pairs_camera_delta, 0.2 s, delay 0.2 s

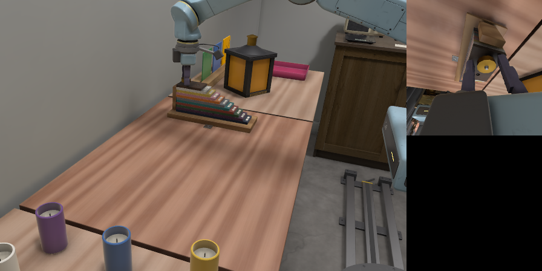R -50 -165 1106, -5 90 43, -17 -43 88, 38. Base. Camera 459, 5 -90 -44

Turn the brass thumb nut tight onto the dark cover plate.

position x=+12 y=-4 z=+8 rotation rx=+2.5 ry=-45.7 rz=-22.1 | base forward=+0 left=+0 turn_left=+0.0
